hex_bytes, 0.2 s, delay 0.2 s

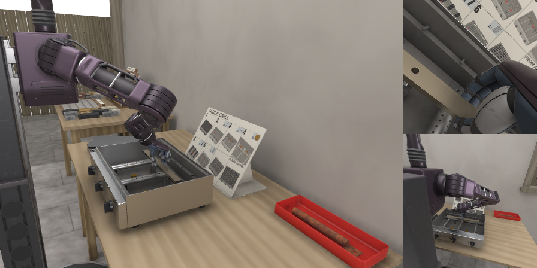R -152 454 1019, 0 100 0, 86 0 51, 19, tips 12 22 104, 19 54 105, 5 54 105, -8 36 47, -18 35 42. Base. Camera 537, 1 31 95, 100 -3 0

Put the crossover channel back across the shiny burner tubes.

804805835800800800F37800800800800800800800800800800800800800800800800800800
